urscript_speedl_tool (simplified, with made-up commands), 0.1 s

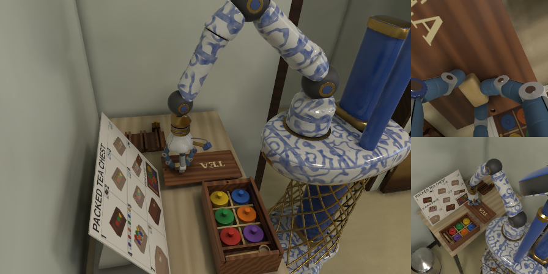R -49 708 759, 0 100 0, -75 0 -67, 28, tips 0 -28 147, 8 5 140, -23 16 146. Base. Camera 759, 3 60 80, 100 -5 0

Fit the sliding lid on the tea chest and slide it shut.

speedl(in_tool([-0.012, -0.007, -0.247, -0.02, -0.01, 0.18]), a=5)
rq_move(232)
set_thumb([0.000, 0.017, -0.008])
set_index([-0.018, -0.004, 0.001])
set_middle([0.016, -0.015, -0.010])
set_base([0.000, 0.000, 0.00])
